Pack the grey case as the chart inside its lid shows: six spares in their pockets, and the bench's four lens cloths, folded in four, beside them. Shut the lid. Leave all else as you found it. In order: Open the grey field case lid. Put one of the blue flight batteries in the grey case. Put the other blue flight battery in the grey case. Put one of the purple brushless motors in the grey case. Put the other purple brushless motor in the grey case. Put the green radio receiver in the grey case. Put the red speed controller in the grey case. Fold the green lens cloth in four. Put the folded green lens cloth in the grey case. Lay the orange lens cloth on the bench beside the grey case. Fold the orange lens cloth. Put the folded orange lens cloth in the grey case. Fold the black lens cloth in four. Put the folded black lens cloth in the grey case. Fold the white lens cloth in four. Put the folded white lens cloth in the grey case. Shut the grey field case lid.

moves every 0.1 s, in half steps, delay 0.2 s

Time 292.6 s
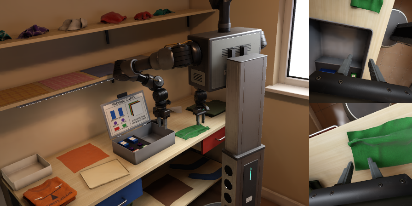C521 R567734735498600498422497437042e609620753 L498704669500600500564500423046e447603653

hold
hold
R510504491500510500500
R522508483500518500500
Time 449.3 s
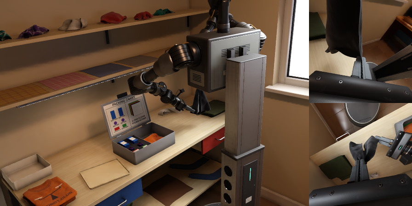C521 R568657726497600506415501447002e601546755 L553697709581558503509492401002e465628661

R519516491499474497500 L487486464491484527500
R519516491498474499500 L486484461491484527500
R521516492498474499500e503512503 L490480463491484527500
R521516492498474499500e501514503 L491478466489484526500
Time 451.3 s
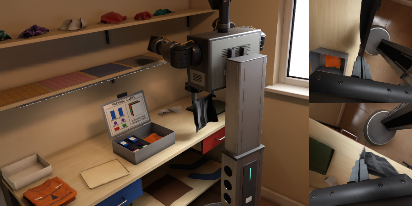C521 R587671718499600499490499401002e609566763 L550672684499600501569501428002e497578698

hold
hold
L503500497498500499500
hold
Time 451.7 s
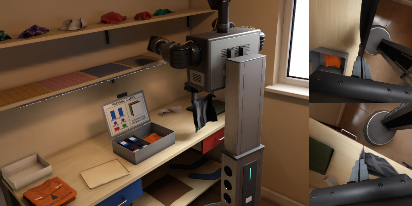C521 R586671718499600499490499401002e609566763 L550672684499600501569501428002e498578698

L499500497
hold
hold
hold
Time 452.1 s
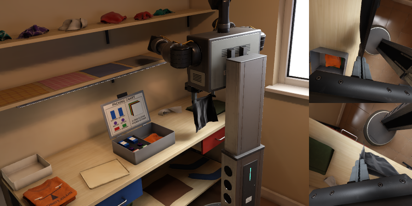C521 R586671718499600499490499401002e609566763 L550671684499600500569501428002e498578698

hold
hold
hold
R507504499 L503504493
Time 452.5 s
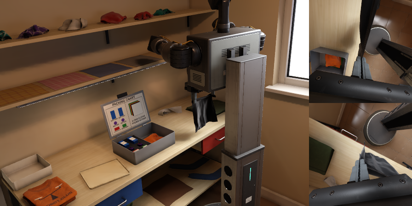C521 R586671718499600499490499401002e609566763 L550671684499600500569501428002e497578698

R528520475496502494500 L525522472493500495500
R546540454491500490500e490564502 L547542451489500491500
R542558457491500490500 L546558454489500489500
R528570475495500491500e508600501 L530568471492500492500
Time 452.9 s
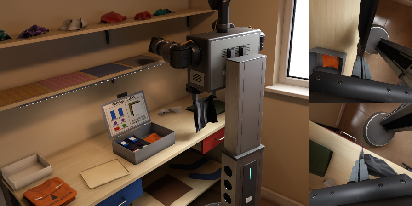C521 R589674715501600497490497401002e608568763 L553674681501600498569498428002e499580698

R513580490e529614504 L512580488
R504592495 L503592493
R503598499 L502598496
R502598501e543604486 L502598496
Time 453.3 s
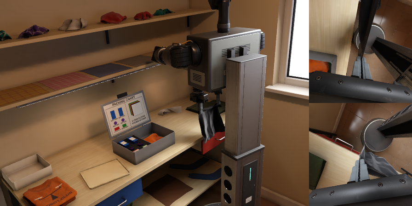C521 R594689710506600493490494401002e610588764 L558689676505600494569492428002e502595698

R502590501502502501500 L502590496e484586465
R500580504 L498580499e482580462
R485568520505502504500 L483570514504498502500
R467560536507500505500 L467562532506500502500
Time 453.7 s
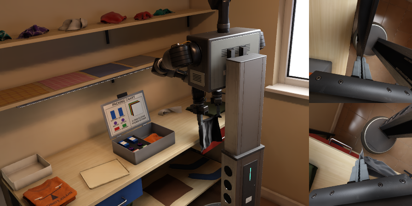C521 R594708709506600494490494401002e618609761 L559708676505600494569492428002e501612692

R450552557507500505500 L449554552505500504500
R438546569507500505500 L436548564507500505500
R433536576507502505500 L431538571507498505500e463496489
R434526574507502505500 L432530569e466490492
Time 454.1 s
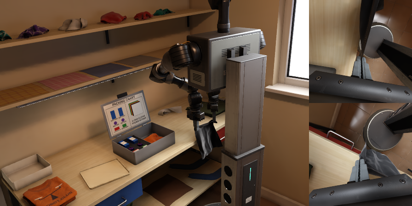C521 R587720717503600497490497401002e619616758 L551720684502600497569496427002e497620687

R435518570 L432520567504500502500e467486495
R438512569 L436514564e472486495
R436508568 L436512564e476486496
R438506569 L436510564
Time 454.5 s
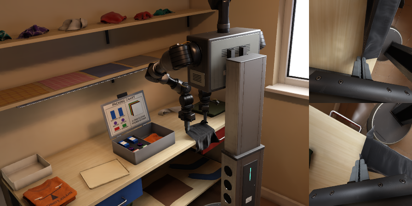C521 R573726731500600499490499401002e614617757 L538725698500600500569500427002e491618686

R439506567 L436508564e479502489
R436504568 L435508566e483506488
R436504568 L434508563
R438504569 L435508561
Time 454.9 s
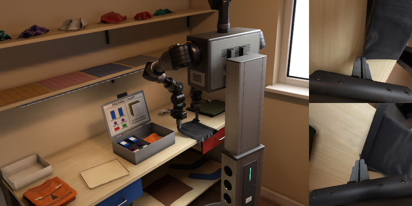C521 R560727745500600499490499401002e606616755 L525727711500600500569500427002e487616685

R438504569 L436506564
R442504564 L439506561e515512500
R463500541 L460504537
R484498517 L482504512
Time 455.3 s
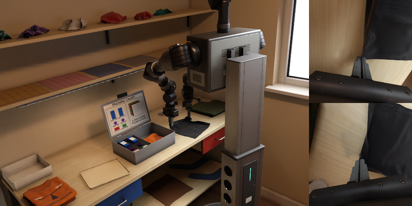C521 R547728758500600499490499401002e593617748 L512728725500600500569500427002e488616686

R498498504502500501500
hold
hold
hold
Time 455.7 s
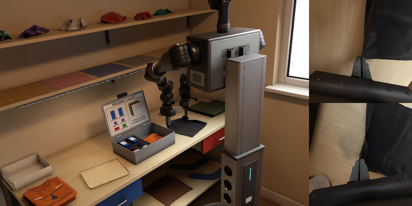C521 R544729762500600500490500401002e587619743 L509728728500600500569500427002e490618686

hold
R502496501 L497500497
R508488497500498500500 L506490492501496503500
R517478492500494500500 L514480487504492506500
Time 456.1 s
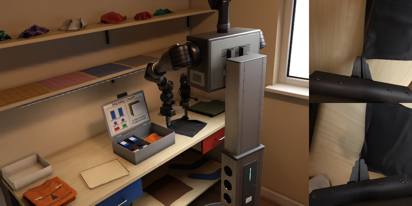C521 R544729762500600500490500401002e587619743 L509728728500600500569500427002e490618686

R523474488500492500500 L524476480506492507500
R527476483500490500500 L528478475506492507500
R533480479500490500500 L534484471504492506500
R536484476500492500500 L537486468504492506500
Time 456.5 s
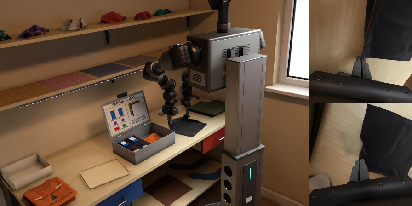C521 R547725760500600500494500400002e592615748 L513724725496600503572505431002e487616685

R539490475500492500500 L543492466506492507500
R540494473501492498500 L545496465506492507500
R543500470501492498500 L549502462504492506500
R545506471501490498500 L549506462505492504500
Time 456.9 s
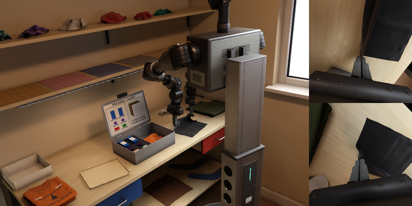C521 R554722754499600500501500400002e600611754 L521722719491599507576511435002e487616685

R543512470500490500500 L548514464507492505500e532522503
R542518472500492500500 L545520465506494507500
R542524472500492500500 L545526465504494506500
R537528474500492500500 L543530466504494506500
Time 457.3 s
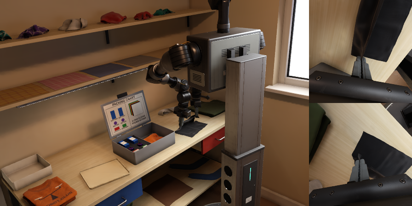C521 R563723748500600500508500400002e606611757 L531724711487599510578517440002e492621685

R532532477 L537534470
R530538480e524536490 L533538475501498503500
R524540484e523538488 L524542480
R520540489 L520540483
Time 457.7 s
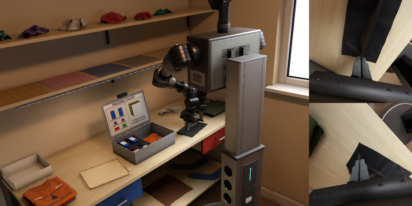C521 R571730743500600500512500401002e611615757 L540730705483598512580521443002e500628684

R512526492 L511526489
L504510495
hold
hold
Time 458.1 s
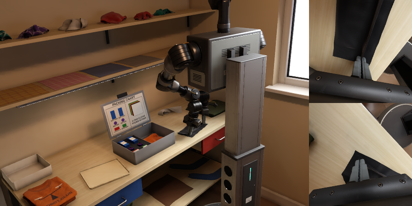C521 R574736741500600500512500401002e614621755 L543737702482598512580521444002e506633682

R501500503
hold
hold
R501506503
R499512502501500498510 L498502499501500498510
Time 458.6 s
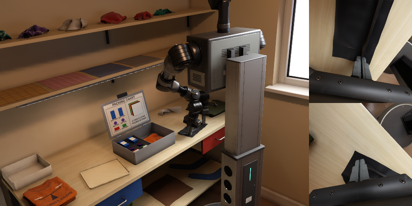C521 R574736741500600500512500401002e615622755 L544737702483598512580521444002e506633682

R500512504501500498507 L501502498501500498507
R499506506500500500513 L503500497500500500509
R497502507 L508498497
R499500508500500500507 L509498495500500500516
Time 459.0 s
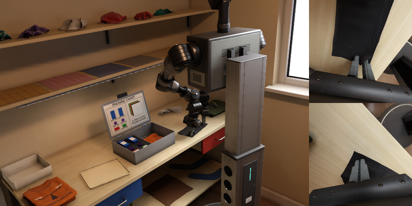C521 R574738741500600500512500401010e614623754 L543737702483598512580521444012e505633682

R499500508 L507498494
R497500507502500501507 L507498494500500500511
R497500507 L506498496
R499500508500500500507 L506498496500500500508
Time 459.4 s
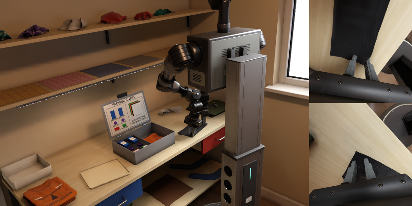C521 R574738743500600500512500401022e614623754 L545737701483598512580521444024e506634682

R501500509 L509498495
R499500508 L509498495
hold
R499498502 L501498498
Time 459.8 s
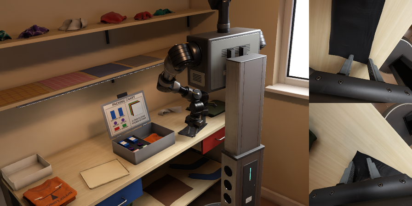C521 R573738745500600500512500401036e614622754 L547736700483598512580521444041e507634682

R500490500 L501490498
R500478500 L503480497
R500460500 L507462494
R501446498 L509446493
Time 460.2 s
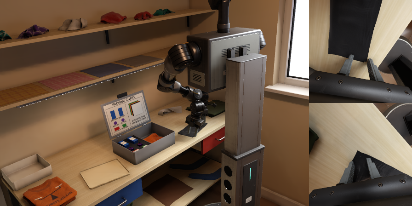C521 R573737745500600500512500401036e614622754 L547735699483598512580521444041e507634682

R500456500 L506456496
hold
L500498500
hold
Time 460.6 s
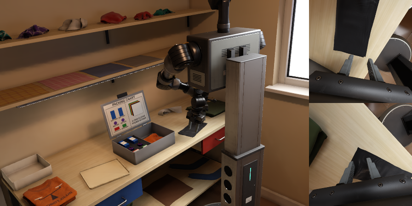C521 R573728745500600500512500401036e616616758 L549726698483598512580521444041e506631684

R500500500
R500500500500504500511 L495488496498502499506
R497502503500518500500 L484460491497506497500e469468513
R494504504500530500500 L471436487497510492500e450436525
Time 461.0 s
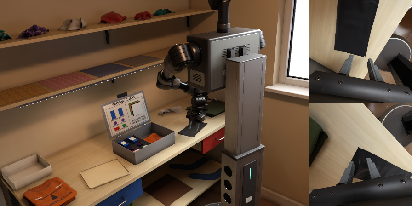C521 R573728745500600500512500401036e616616758 L549726698483598512580521444041e506631684

R490504504497534501500 L463430484495510491500e444416530
R489504506497534501500 L458436480493510491500e440424518
R491506507500532500500 L459450478492512492500e435450499
R493506506500532500500 L457464478494512493500e435470485
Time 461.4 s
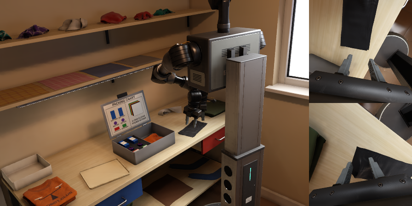C521 R572729746500600499495499400047e616617757 L544715696488599511577516439047e498620688

R491504505500534500500 L452478475496510494500e435478479
R491504507500534500500 L449486472495508496500
R491504507500532500500 L447490471494506498500
R491504505497532501500 L445492470494506498500
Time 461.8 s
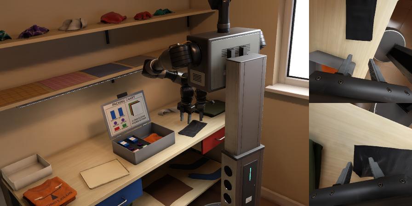C521 R570730747499600499471499404047e616620756 L535707691494599508573510432047e484611686

R491504505497534501500 L442492467496506498500
R493510506500530500500 L439492465497506497500e429494448
R495522502500516500500 L436494462497506497500e427494441
R498530499 L433496458495506496500e430492435
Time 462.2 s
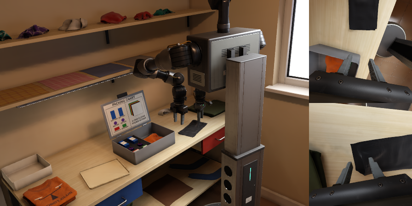C521 R568731749499600498449497414047e616622755 L523705685496600505570506429047e472609679

R498528499 L431496458494506498500
R501524498 L429498457496506498500
R502516501 L428498454496508498500
R500510500 L437500460496506498500
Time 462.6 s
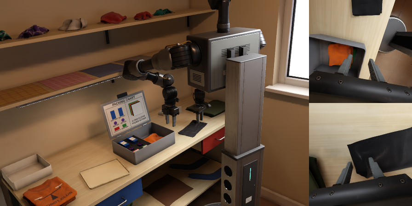C521 R568736749499600497443497418047e615626752 L510704676499600502567503426047e457607666

L464500478
R499502497500500500490
R499502497500500500490
R498502495499500502490
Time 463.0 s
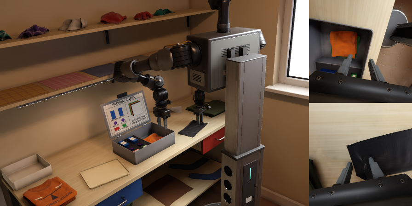C521 R568738749499600498443497418046e614627751 L497704669500600500564500423047e446605652

R496502494499500502492
R495502491500500500490
R495502491498500499493
R495502491497500501490
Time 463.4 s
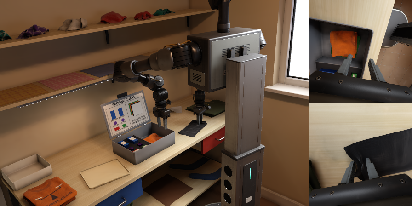C521 R567739748497600497443496418029e614627751 L498704669499600500564500423047e447605652

R497502492497500501500
R497502492497500501492
R495502491497500503500
R495504491
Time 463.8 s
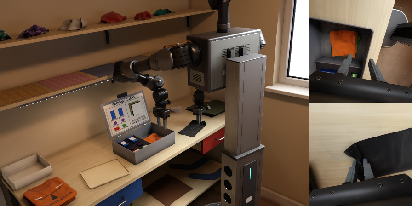C521 R566738746497600496443495418017e614628751 L498704669500600500564500423047e447605652

hold
R498502495
hold
hold
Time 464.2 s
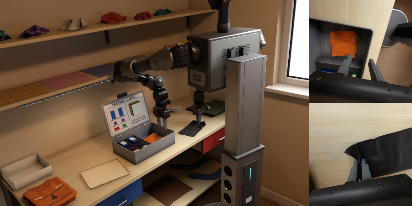C521 R565738745496600495443493418009e614628751 L498704669499600500564501423047e447605653

hold
R497484492
R491466485501498498500
R486456481501498498495
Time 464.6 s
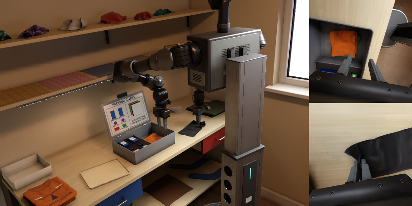C521 R565738745496600495443493418008e614628751 L498704669499600500564500423047e447605653

R483456478501500498500
R482458475503500499500
R480462470
R478468469503500499500
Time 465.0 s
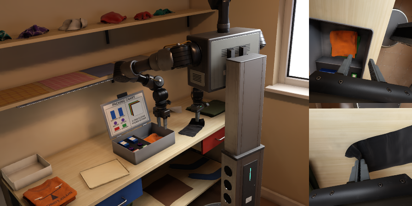C521 R562729741497600495443494418003e613624753 L498704669500600500564500423047e447605652

R476472466
R474478463501500498500
R473484462502498496500
R474490463
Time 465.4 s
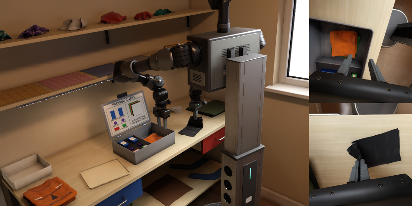C521 R557723734497600497443496418003e610622753 L498704669499600500564500423047e447605652

R473494462
R473502460503500499500
R473508460
R475514461
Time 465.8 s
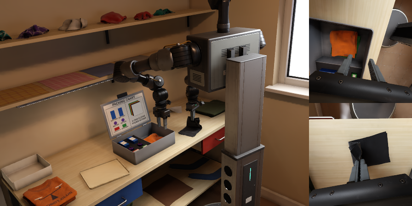C521 R552721726499600498444498417003e602622750 L498704669500600500564500423047e447605653

R476518466501498498500
R477524468
R480530470503500499500
R483534473
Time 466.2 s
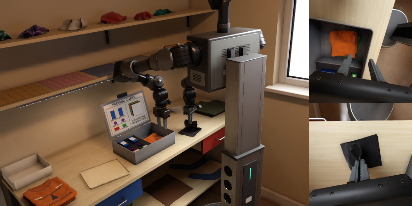C521 R546724718500600499444499417003e595625744 L498704669499600500564500423047e447605653

R482534475
R484536480
R489536485
R495524491
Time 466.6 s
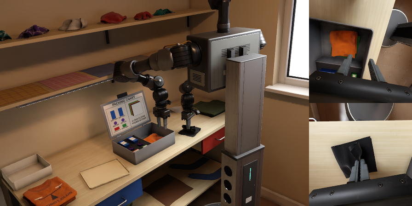C521 R543731712500600500444500417003e590630737 L498704669499600500564500423047e447605653

R499508497
hold
hold
hold
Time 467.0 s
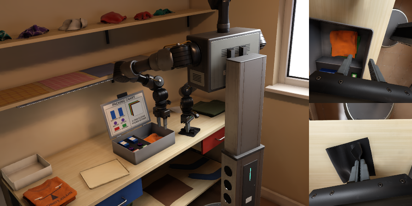C521 R542735711500600500444500417003e588633733 L498704669500600500564500423047e447605653

hold
R497500497497500503510
R496500494493500506519
R495500491491500507500
R492500488488500508524
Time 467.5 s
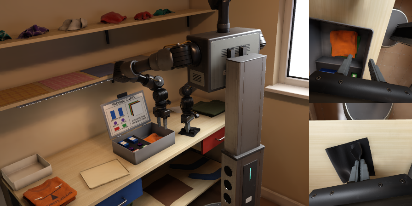C521 R541735710499600499444498417003e588633734 L498704669500600500564500423047e447605653

R491500485488500508500
R493500486488500508504
R489500485489500506500
R487500484491500505500
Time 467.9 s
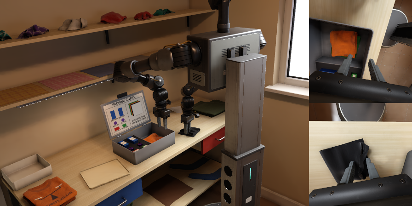C521 R540736708494599491445489418036e592634735 L498704669500600500564500423047e447605652

R487500484496500505500
R489500485
R490498483
R489498485
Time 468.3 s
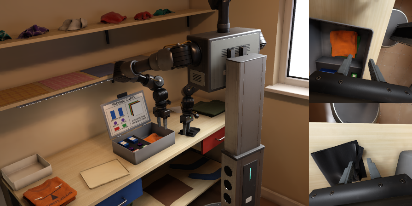C521 R537736705490598486445483418036e593635735 L498704669500600500564500423047e447605652

R489500485
R489500485
R490500483
R490496483
